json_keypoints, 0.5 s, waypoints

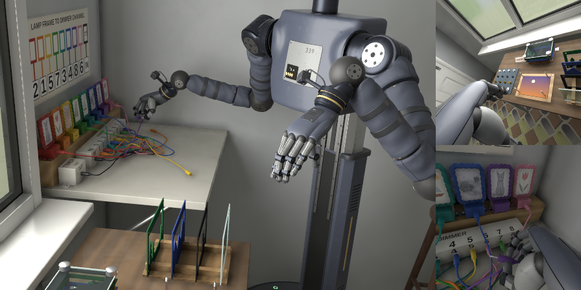R 270 -654 89, 49 4 -87, 9 -100 0, 1, tips 17 35 106, 21 56 108, 6 45 63, -10 43 56, -22 42 50. L 423 292 260, 0 0 -100, -100 0 0, 96, tips 15 12 123, 21 -106 124, 4 -106 125, -13 -107 122, -28 -104 102. Base. Camera 1149 934 646, -59 -74 -34, -79 61 5
{"right": {"points": [211.8, -658.6, 193.7, 269.3, -643.4, 89.0, 271.1, -663.9, 89.0], "thumb": [17.2, 34.9, 106.4], "index": [20.8, 55.9, 107.8], "middle": [6.3, 45.1, 62.9], "ring": [-9.9, 43.2, 56.1], "little": [-22.3, 41.7, 50.5]}, "left": {"points": [422.6, 291.9, 380.4, 364.6, 291.8, 260.4, 480.6, 291.8, 260.4], "thumb": [15.1, 12.0, 123.1], "index": [21.1, -105.7, 124.2], "middle": [4.0, -106.2, 125.3], "ring": [-12.5, -106.9, 121.5], "little": [-28.1, -104.4, 102.2]}, "base": [0.0, 0.0, 0.000]}

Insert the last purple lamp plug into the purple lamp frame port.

{"right": {"points": [232.8, -684.7, 203.3, 286.8, -707.1, 98.1, 276.1, -724.0, 98.1], "thumb": [18.4, 44.3, 101.8], "index": [20.7, 47.7, 102.9], "middle": [6.3, 44.8, 63.2], "ring": [-10.0, 42.9, 55.6], "little": [-22.1, 41.7, 50.4]}, "left": {"points": [422.9, 291.8, 380.2, 364.9, 291.7, 260.2, 480.9, 291.7, 260.2]}, "base": [-0.1, 0.0, 0.000]}
